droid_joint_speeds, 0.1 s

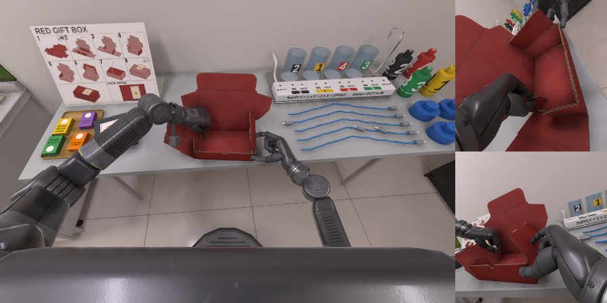R joints -15 12 -4 112 83 -27 -15, 404 -100 933, 36 85 -38, 89 -20 41, 42, tips 15 8 125, 15 86 126, 6 44 69, -10 40 62, -21 40 56. L joints 40 35 -50 97 61 -56 -30, 490 94 907, 22 -2 -98, -36 93 -10, 0, tips 13 -44 123, 16 -55 126, 6 -45 63, -10 -43 56, -21 -41 51. Torso joints 378. Base. Head 0 58. Camera 57 0 1456, 53 0 -85, 0 -100 0

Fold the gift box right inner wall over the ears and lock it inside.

[0.03, -0.01, -0.02, 0.00, -0.06, 0.00, 0.06, 0.73, 0.007, 0.018, -0.006, 0.000, -0.012, -0.005, 0.000, 0.000, -0.010, 0.000, 0.000, 0.000, -0.004, 0.000, -0.012, 0.00, 0.00, 0.00, 0.00, 0.00, 0.00, 0.00, 1.00, 0.000, 0.000, 0.000, 0.000, 0.000, 0.000, 0.000, 0.000, 0.000, 0.000, 0.000, 0.000, 0.000, 0.000, 0.000, 0.000, 0.000, 0.000, 0.00, 0.00, 0.00]
